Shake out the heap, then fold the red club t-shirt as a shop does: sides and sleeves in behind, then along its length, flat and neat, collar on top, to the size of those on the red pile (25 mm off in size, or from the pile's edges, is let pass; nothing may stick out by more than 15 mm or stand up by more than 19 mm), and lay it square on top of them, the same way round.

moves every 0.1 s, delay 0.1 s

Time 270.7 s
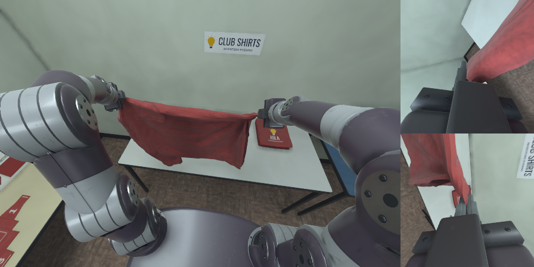C549 R562601365501571571501429571006e552531261 L411601385478571567523571433008e450534288

hold
hold
hold
hold
hold
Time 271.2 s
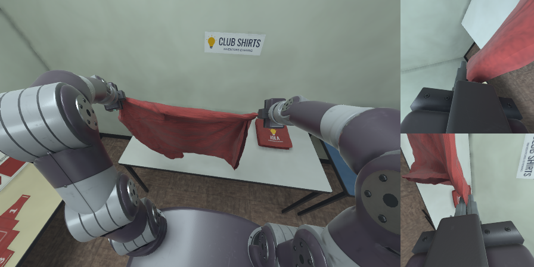C549 R562601365501571571501429571006e552531261 L411601385478571567523571433008e450534288

hold
hold
hold
hold
hold
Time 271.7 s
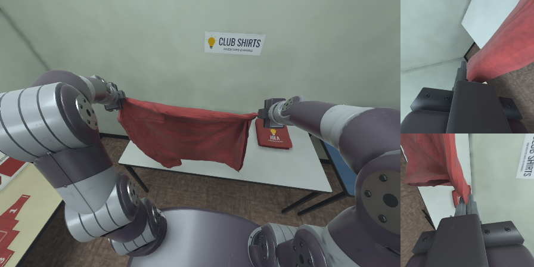C549 R562601365501571571501429571006e552531261 L411601386478571567523571433008e450534288

hold
hold
hold
hold
hold
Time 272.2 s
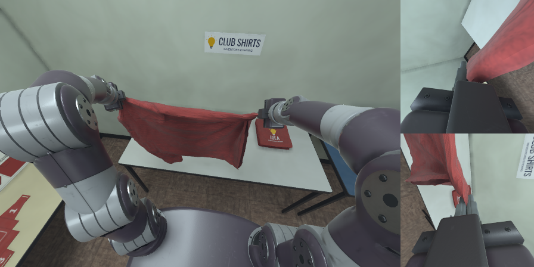C549 R562601365501571571501429571006e552531261 L411601386478571567523571433008e450534288

hold
hold
hold
hold
hold
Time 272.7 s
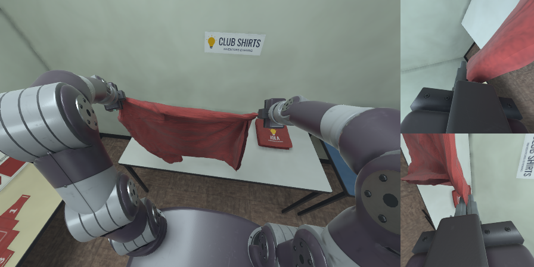C549 R562601365501571571501429571006e552531261 L411601386478571567523571433008e450534288

hold
hold
hold
hold
hold
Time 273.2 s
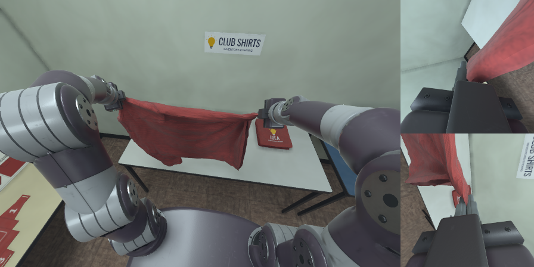C549 R562601365501571571501429571006e552531261 L411601386478571567523571433008e450534288

hold
hold
hold
hold
hold
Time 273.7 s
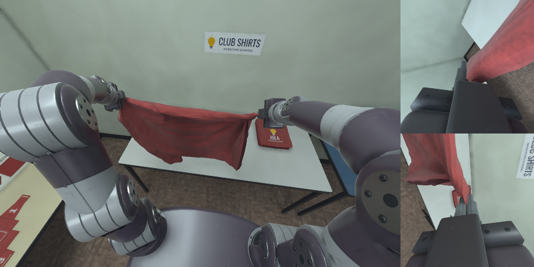C549 R562601365501571571501429571006e552531261 L411601386478571567523571433008e450534288

hold
hold
hold
hold
hold
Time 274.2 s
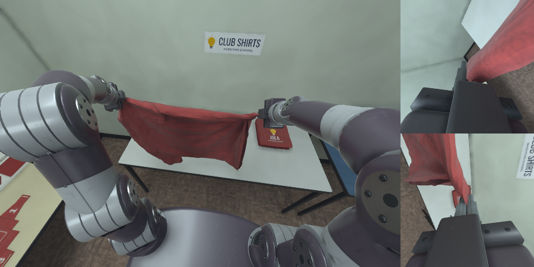C549 R562601365501571571501429571006e552531261 L411601386478571567523571433008e450534288

hold
R502501493497502500500 L503502494498497499500
R505505488495503500500 L506505489495495498500
R509512484493505501500 L509511484493496498500
R513519480491507501500 L513517481492499498500
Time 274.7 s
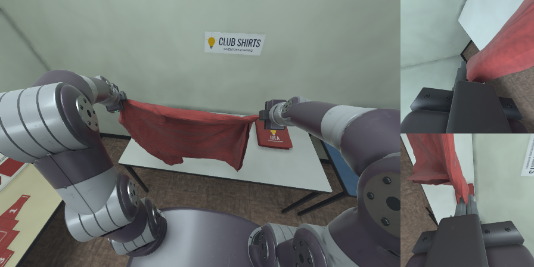C549 R564604361503575566504434575006e552531261 L413604382476575561528566430008e451533287

R516527480489509501500 L517526481490501497500
R519533481488510501500 L520533482489503496500
R520536486490509501500 L521537486490504496500
R520538490491508502500 L521537490491504497500
R520539492492508502500 L521538492493504497500
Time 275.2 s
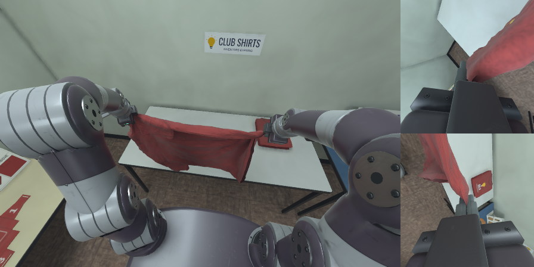C549 R574622353511587549519450584006e554532269 L423622374483587547527550418008e451535291

R520537493493507501500 L519537492494504498500
R519537492494506501500 L518538492494505498500
R518538492495505501500 L518538492494505498500
R517539494494505501500 L517539493494504498500
R516540494494505502500 L515539494493504498500
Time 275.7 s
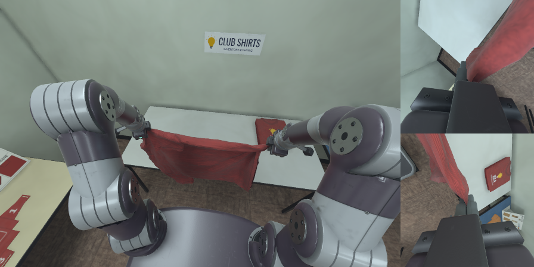C549 R583644350513592537530461587006e561538286 L433644371490592538522539411008e450540303

R514540495494504502500 L514539496493504498500
R513540496493504502500 L513539497493503498500
R511539496492504503500 L511539496492503498500
R510538496492503503500 L510539496492503498500
R508536496493502503500 L509536496492502499500
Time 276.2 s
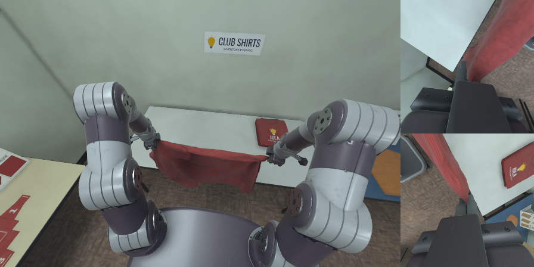C549 R590667348509597522538476589006e570551302 L440667369495597524517525405008e449552319

R506531497494502503500 L507531497493502499500
R504525498494501502500 L504525497494501498500
R502520498495501502500 L502519497495500499500
R501511498 L500511497
hold
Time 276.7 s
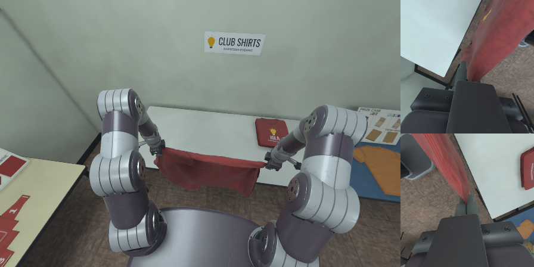C549 R592680347505599512541487590006e575561310 L442680368497599514516514402008e449562328

hold
hold
hold
L500499500
L500499499
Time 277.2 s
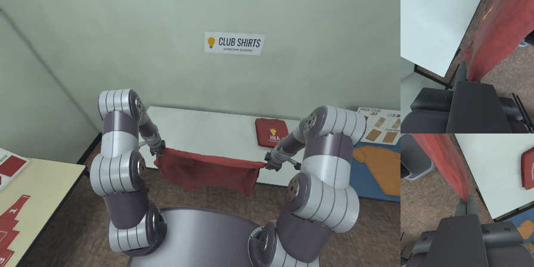C549 R592680347506599513541486590006e575561311 L442680368497599514516514402008e449562328

L500498498
R500499498
hold
hold
hold
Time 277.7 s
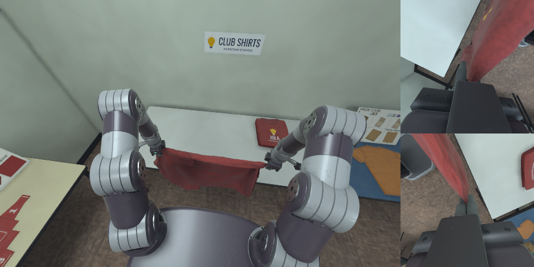C549 R592680347506599513541486590006e575561311 L442680368497599514516514402008e449561328

hold
R500500499 L499500499
R500503499e501504503 L499503498e499505501
R500508498e501508502 L500508498e500510501
R500513499e501514501 L500512499e500514501
R500517499e501518502 L500517499e500518502
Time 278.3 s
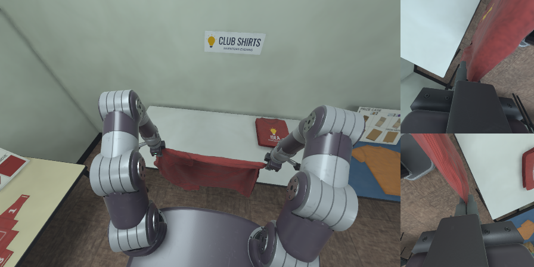C549 R592681347506599513541486590006e575562312 L442681368497599514516514402008e448562328

R500519499e501519503 L500519499e499519504
R500516499e501517502 L500516499e499517503
R500514499e500515501 L500513499500500499500e499515501
R500512498e499514499 L500511499e500514500
R500513498e500515500 L500514499e500516500
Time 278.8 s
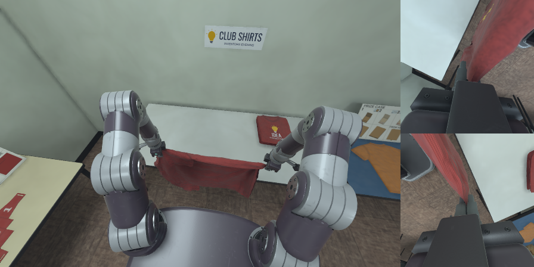C549 R592683347506599513541486590006e575563312 L442682368498599514516514402008e448563329

R500513498e500515501 L500514499e501516500
R500513499e500515501 L500512499e501515500
R500514499e500515501 L500513499e500515501
R500513499e500514500 L499513498e500515501
R500512499e500514500 L499512499e500514500
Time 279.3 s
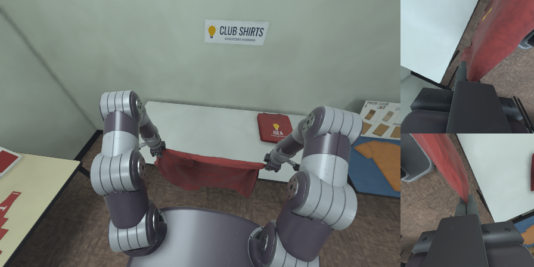C549 R592683347506599513541486590006e576563312 L442682368498599514516514402008e448563329

R500512499e500514500 L500512499e501515500
R500514498e500516500 L500513499e501515501
R500516499e500517501 L500515499e500516502
R500513499e500515501 L500514499e501516501
R500512499e500514500 L500513499e501515500
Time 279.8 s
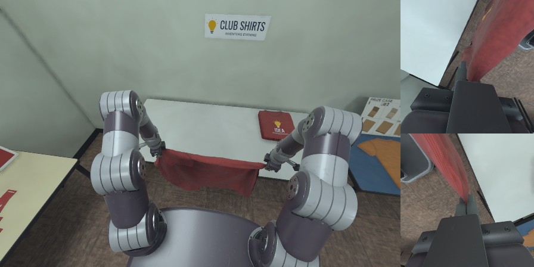C549 R592683347506599513541486590006e576563312 L442682368498599514516514402008e448563329

R500513499e500515500 L500513499e501515500
R500516499e500517501 L500515498e500517501
R500515499e500516501 L500514499e500516501
R500514498e500516500 L499514499e500516501
R500513499e500515500 L499513499e501516500
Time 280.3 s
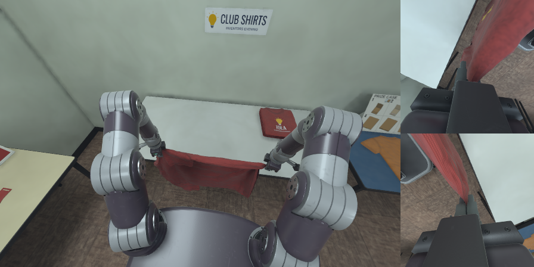C549 R592683347506599513541486590006e575563312 L442682368498599514516514402008e448563329

R500515499e500516501 L500515499e500516501
R500514499e500515501 L500514499e501516501
R500514499e500515501 L500514499e501515500
R500513499e500514500 L500512499e501514500
R500513499e500515501 L500513499e501515501
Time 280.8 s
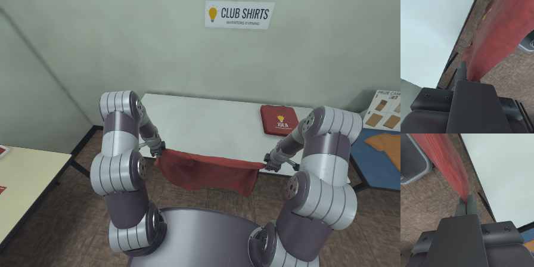C549 R592683347506599513541486590006e576563312 L442682368498599514516514402008e448563329

R500512499e500514500 L500513499e500514501
R500513498e500514500 L500513499e501515501
R500513499e500515501 L500513499e501515500
R500513499e500514500 L500512499e501514500
R500513499e500515500 L500512498e500514501
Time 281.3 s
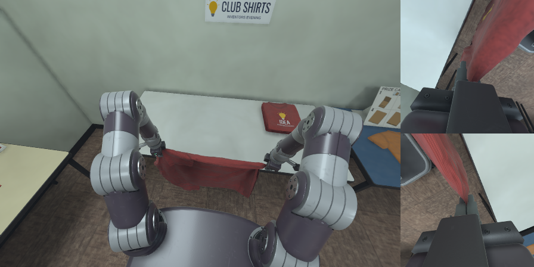C549 R592682347506599513541486590006e576563312 L442682368498599514516514402008e448563329

R500513499e500514500 L500513498e500515501
R500513499e500515500 L499513499e500515501
R500513499e500515500 L499513500e500515500
R500511499e499514499 L500512499e501514499
R500509498e499511498 L500508499e501512497
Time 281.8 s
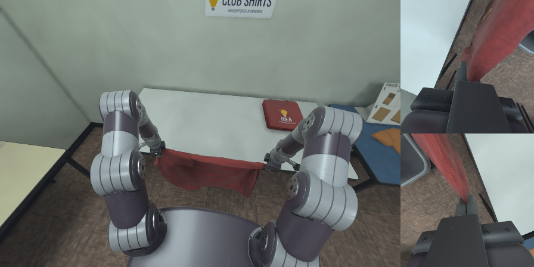C549 R592682347506599513541486590006e575562312 L442682368498599514516514402008e448563329

R500504499e499507499 L500503499e501507498
Re500503500 Le500503500
hold
hold
hold
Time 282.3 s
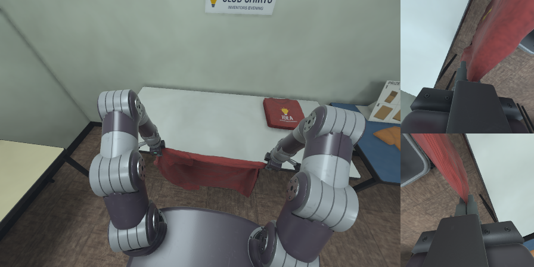C549 R592681347506599513541486590006e575561311 L442680368498599514516514402008e448562328

hold
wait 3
B502500500
B507500500
B515500500
B524500500
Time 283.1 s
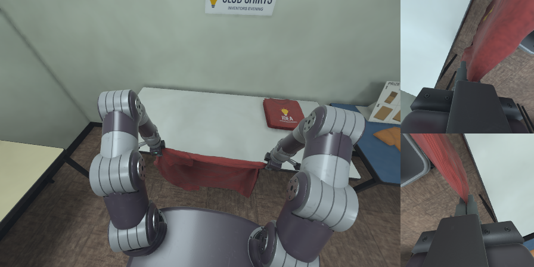C549 R592680348506599513541486590006e575561313 L442680369498599514516514402008e449562329

B532500501
B538500501
B545500501
B550500500
B555500501
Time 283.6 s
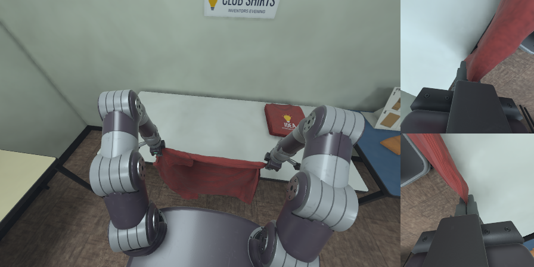C549 R592681348506599513541486590006e575561312 L442680369498599514516514402008e448562329

B558500501
B561500501
B563500501
B566500501
B564500501
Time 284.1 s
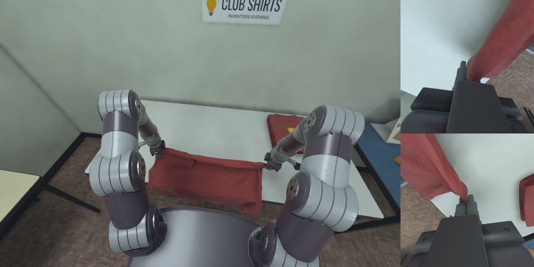C549 R592681347506599513541486590006e575561312 L442680368498599514516514402008e448562328

B563500501
B561500501
B558500501
B555500500
B549500500
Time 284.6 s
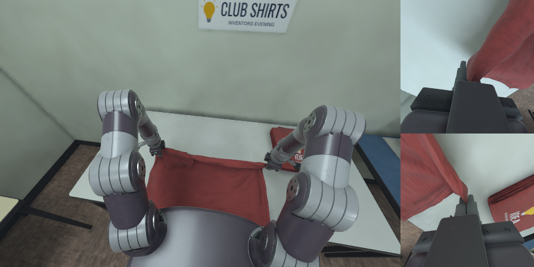C549 R592681347506599513541486590006e575561311 L442680368498599514516514402008e448562327

B543500501
B537500501
B531501500
B522501500
B514500500
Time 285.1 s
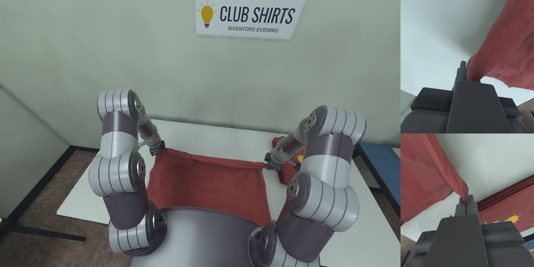C549 R592681346506599512541486590006e575561310 L442680367498599514516514402008e448562327

B507500500
hold
hold
hold
hold
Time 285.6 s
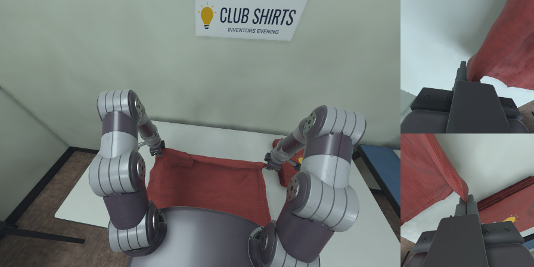C549 R592681347506599513541486590006e575561312 L442680368498599514516514402008e448562328

R500499500
hold
hold
hold
hold
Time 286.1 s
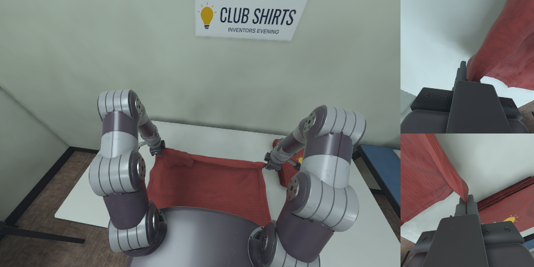C549 R592681347506599513541486590006e575561311 L442680368498599514516514402008e448562328

hold
hold
hold
hold
hold
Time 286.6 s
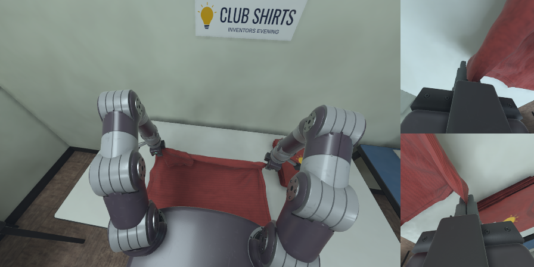C549 R592681347506599513541486590006e575561311 L442680368498599514516514402008e448562328

hold
hold
hold
hold
hold
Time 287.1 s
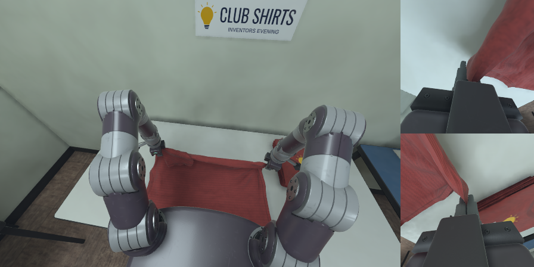C549 R592681347506599513541486590006e575561311 L442680368498599514516514402008e448562328

hold
hold
hold
hold
R500500500 L500499500
R501501504500499500500 L501501505500501500500
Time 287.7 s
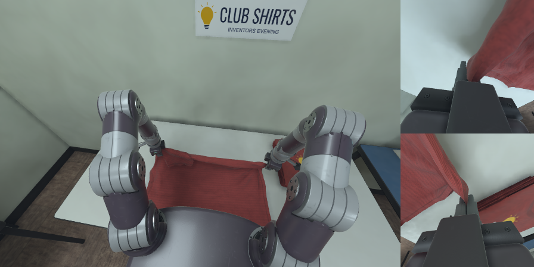C549 R592681347506599513541486590006e575561311 L442680368498599514516514402008e448562328

R502503510501498499500 L502504511501502500500
R502505514501498499500 L502506517502503500500
R502507517502497499500 L503506521502503501500
R503508519502497499500 L504508523502504501500
R503509521502497499500 L504510525503504500500
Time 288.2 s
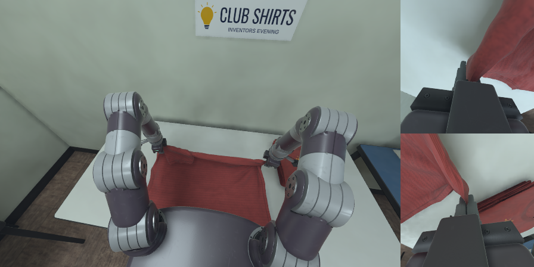C549 R593684354506599515537484592006e576566316 L443684377497599516512516402008e450568333

R503511521502497499500 L504512526503504500500
R503512521503497498500 L504512527503504501500
R503513521503496498500 L505513527503504501500
R503513520503496499500 L505514525503503500500
R503514520503497499500 L504514525503503500500
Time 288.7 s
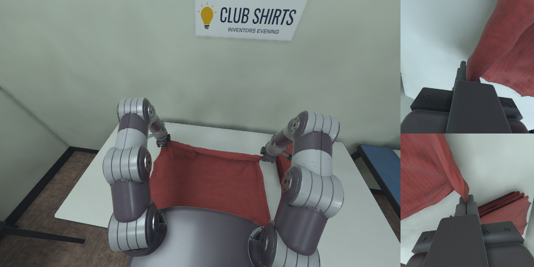C549 R595691366508598519530480593006e576576322 L445691392498598520504520402008e451579340

R502515520502497499500 L504514525503503500500
R502515520502497499500 L505515525503503501500
R503514520503497498500 L505515524503504501500
R504514521503497498500 L505514526504504500500
R503512521503497498500 L504512526504504500500
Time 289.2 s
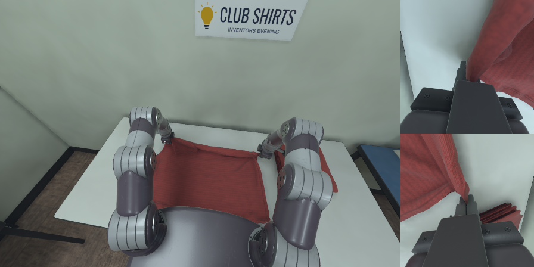C549 R596700378509597523524476594006e576588327 L448700406498597525498525403008e452593346

R503511520503497498500 L503510524504503501500
R503509518503497499500 L503509520503503501500
R502506515503497499500 L503507517503503501500
R501504511503498499500 L502504514503502500500
R501502506 L501502507502501500500
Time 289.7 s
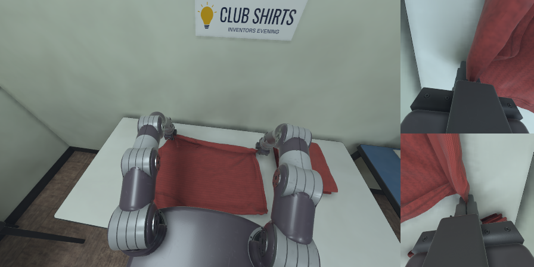C549 R598705388510596528519471594006e576597330 L449706418498596529492529405008e453605348

hold
hold
R500499499
hold
hold
hold
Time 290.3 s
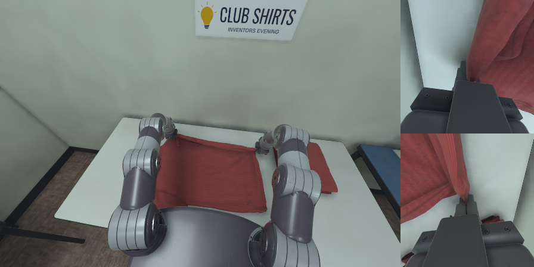C549 R598706389510595529518470594006e576598330 L450706419498595531491530405008e454606348

L500499498
hold
hold
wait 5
R500494498501500499500 L500492497502500500500
R499489496502499498500 L500486495504501500500
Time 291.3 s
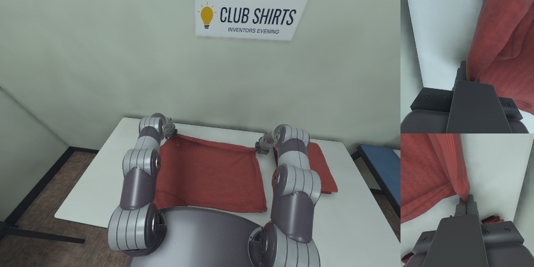C549 R598705389510595529518469593006e576597329 L450705418498595532491531405008e454604348

R499485494504499498500 L499482492505501501500
R499484492504499498500 L498480490506500501500
R499482490504499498500 L498477487507500500500
R498482489504499498500 L498476484507501501500
R498483487504500498500 L497476482507501501500
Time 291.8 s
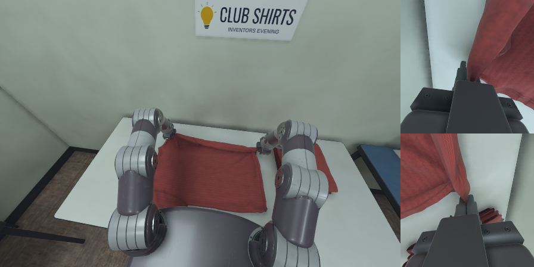C549 R597697385513592536515462591006e575586326 L449694413497590543490543410008e453588343

R498485485504500498500 L497478480507500501500
R498487485504499498500 L496480479507500501500
R498489484504500498500 L496482478506500501500
R498490483504500498500 L495484476506500501500
R498491483503500498500 L495486475506499501500
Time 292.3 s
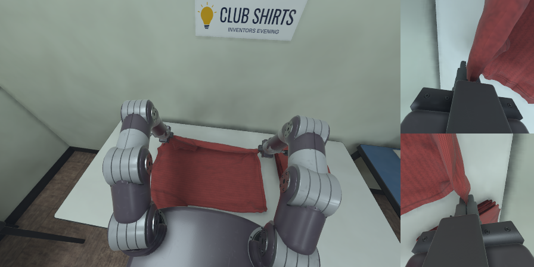C549 R596690377516588544513454588006e574577321 L447684401496584555489554417008e452574336

R498492483503500498500 L495488474507499501500
R498493482504500498500 L495490473507500501500
R498493483504500498500 L496492473507500501500
R498494484504500498500 L495493473507499502500
R498495485503500498500 L495495475506499502500
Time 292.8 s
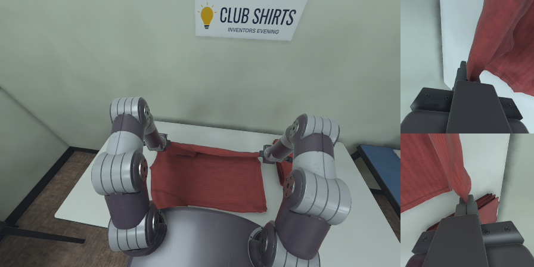C549 R595686368519585550511448584006e574572316 L445678387493575565488564424008e451568329

R498496487503500498500 L496496478505499501500
R498497490503500498500 L497498482504499501500
R499498492502500499500 L498499486503499501500
R500499495 L498499491
R500499498 L499499497501500500500
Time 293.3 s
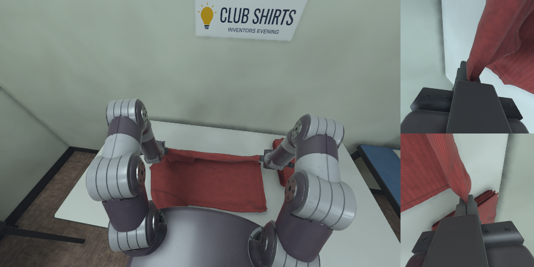C549 R594685363521582553510444582006e574571315 L443677378490571570488569429008e450568327

hold
hold
hold
hold
hold
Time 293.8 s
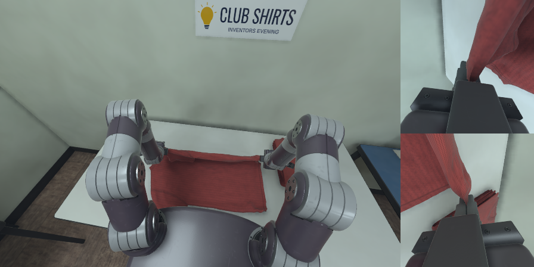C549 R594685363521582553510444582006e574571315 L443678378491571570488569429008e450568327

hold
hold
hold
hold
R500501499501500499500 L500503498
R500504500 L499507497
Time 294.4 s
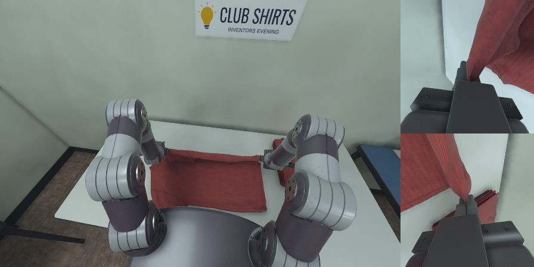C549 R594685363521582553510444582006e574571315 L443678378491571570488569429008e450569327

R500506501501500500500 L499510498
R500507502502500500500 L499513498
R500508503 L500515498500499500500
R500510505502500499500 L500517498
R501510506 L500518500
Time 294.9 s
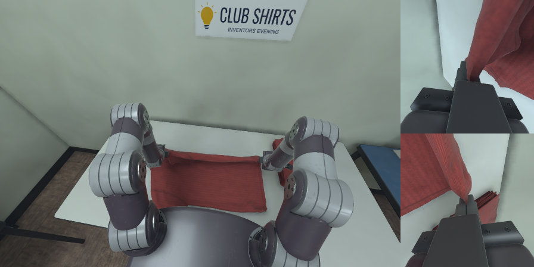C549 R594690365522580555510442581006e574577317 L443685378490571570489569429008e450577331

R501510507501499499500 L501516505500501500500
R501509508501499499500 L502514509
R501508508502499500500 L502512512500501500500
R501508508 L502510513
R502507508501500500500 L503509514501501499500
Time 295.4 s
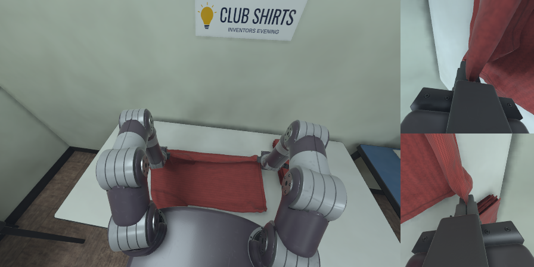C549 R595696370522579557508440580006e575583320 L444694382491571570488569428008e450585335

R502507509502500499500 L503510515500502499500
R501508508 L502510515500502500500
R501508508501499499500 L502509514
R501507508 L503508514
R501507507502500500500 L503507513500501500500
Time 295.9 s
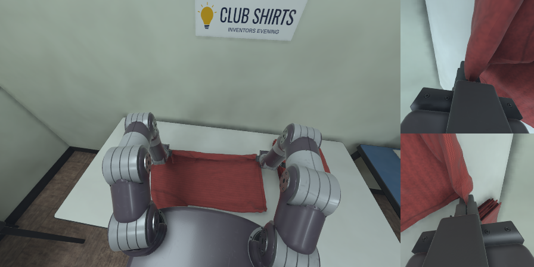C549 R596700375522578559507439579006e575589323 L445700391493571570487569429008e451591339

R501506507502500500500 L502506511
R501505506 L501504509
R501504503501499499500 L501503508
R501501502 L501501504
R500500500
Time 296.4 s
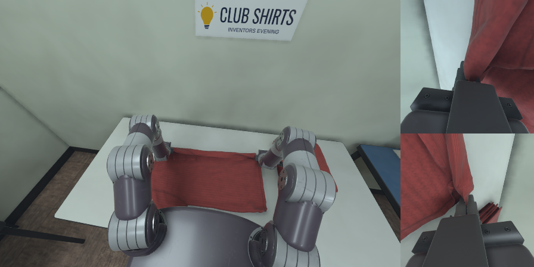C549 R596704378523576561506437577006e575593324 L446703397493571570486569429008e452595340

L500499499
hold
hold
R500495499 L500495501500501500500
R500491500499501501500 L501490503
R500489501 L501486505
